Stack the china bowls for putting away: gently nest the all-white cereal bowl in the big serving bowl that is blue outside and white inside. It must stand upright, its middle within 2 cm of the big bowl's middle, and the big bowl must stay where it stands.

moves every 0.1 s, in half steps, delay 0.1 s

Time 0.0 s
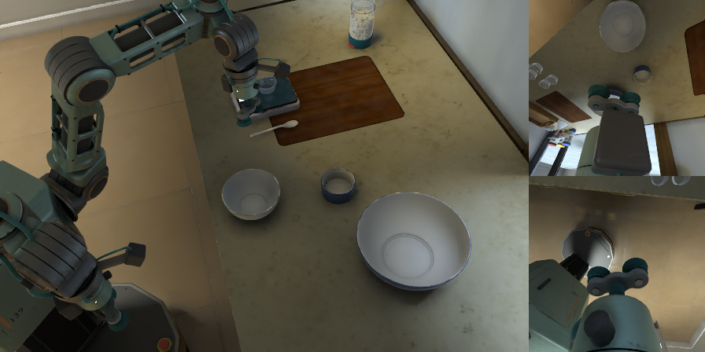C552 R424677333509599505555500417040e342635323 L476689446505599490551506586040e407636424

hold
L500502500500492500500
L498508500498478500500
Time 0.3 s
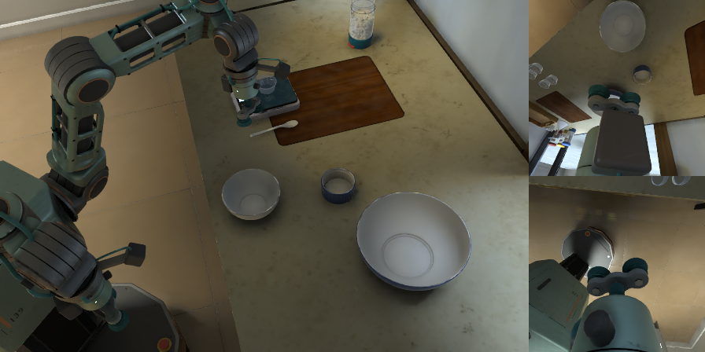C552 R424677333509599505555500417040e342635323 L476689446505599490551506586040e407636424

L496516498496460502500
L494522498494440504500
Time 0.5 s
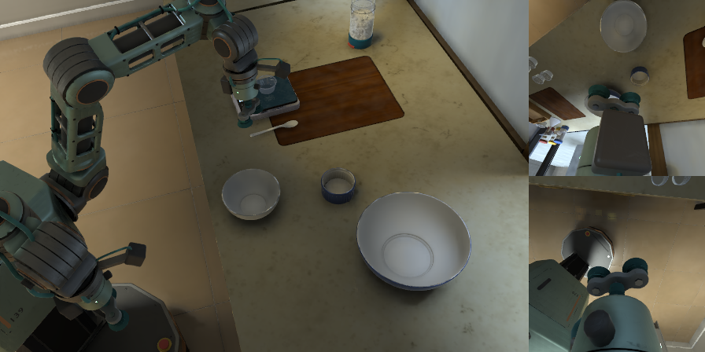C552 R424678333509599505555500417040e342635323 L476691446506599490542507591040e406636424

L494526500492426504500
L494530500490416506500
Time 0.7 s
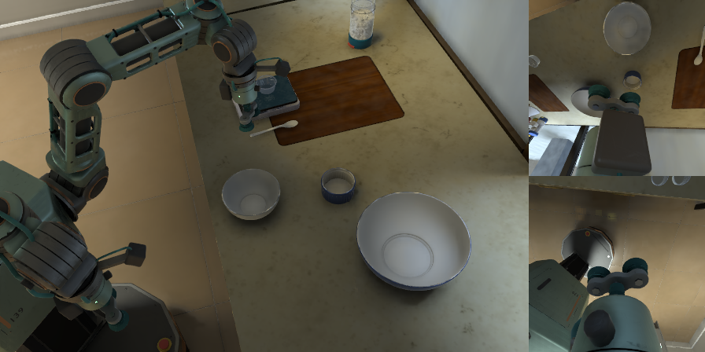C552 R424678333509599505555500417040e342635323 L475693446507599489519510598040e405635422

L492532498488412506500
L492534498488410506500
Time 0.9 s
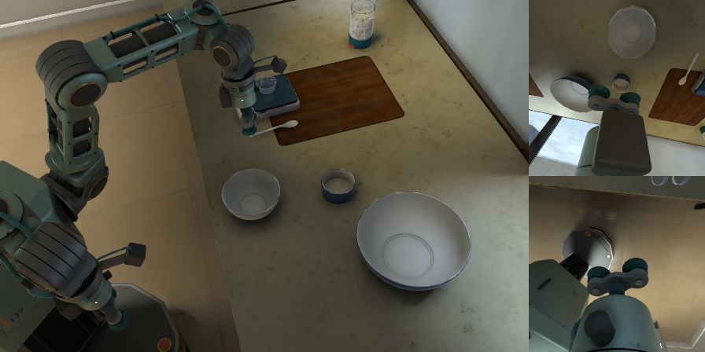C552 R424678333509599505555500417040e342635323 L474697446508599487487514598040e404635421

L492534498488410508500
L494532498488410510500e501502484
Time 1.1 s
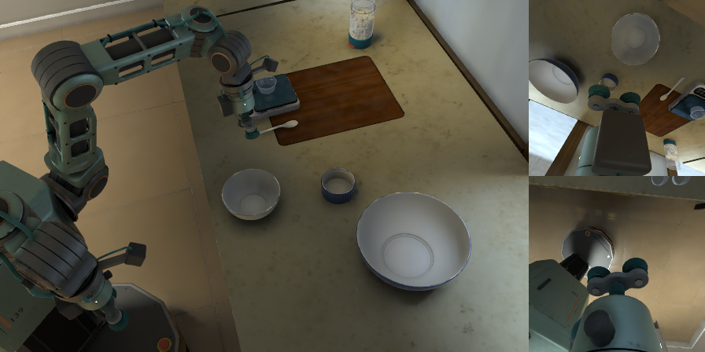C552 R424678333509599505555500417040e342635323 L474700445510598485456518588040e402635420

L494532500486410510500e507506480
L494534500486410510500e509508478
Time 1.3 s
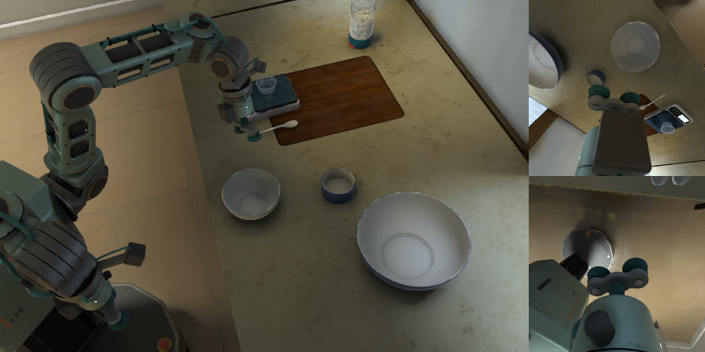C552 R424677333509599505555500417040e342635323 L473704445511598484429519568040e402635419

L492534498484412511500e502504488
L492532498484412511500e500500494
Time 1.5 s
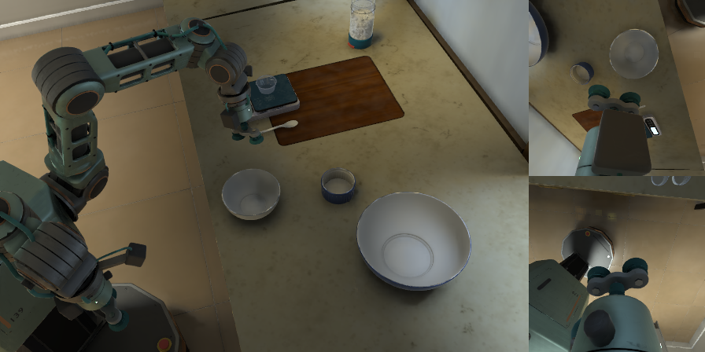C552 R424678333509599505555500417040e342635323 L472707445513598483410519540040e403635417

L492532500484412513500e508506490
L494534500482412513500e508506492
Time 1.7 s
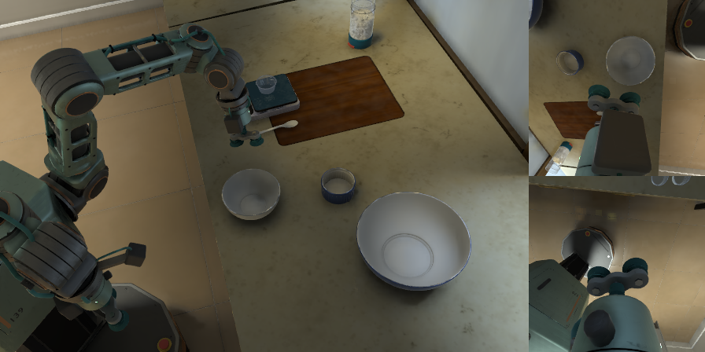C552 R424677333509599505555500417040e342635323 L471711445515597482402517508040e403635417

L494534498482412513500e502502500
L494532498480412515500e500498504
